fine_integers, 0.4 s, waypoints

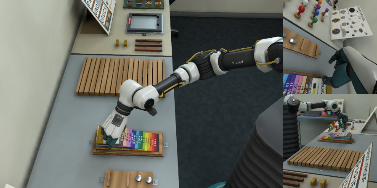R 466 -487 923, 15 -20 -97, 87 49 4, 25, tips 15 19 124, 15 75 125, 6 44 74, -10 40 66, -22 39 60. Base. Camera 747 57 1853, -41 -54 -74, -79 61 0
46607,-48675,92302,14716,25042,-1335,2522,1486,1911,12441,1490,7509,12533,612,4357,7407,-1012,4041,6566,-2159,3859,5956,0,0,0

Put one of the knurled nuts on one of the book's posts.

45594,-38554,90265,21370,22044,-413,2252,1539,2079,12393,1496,7317,12536,611,4333,7398,-1014,4045,6583,-2116,3906,5911,-6,-12,-2
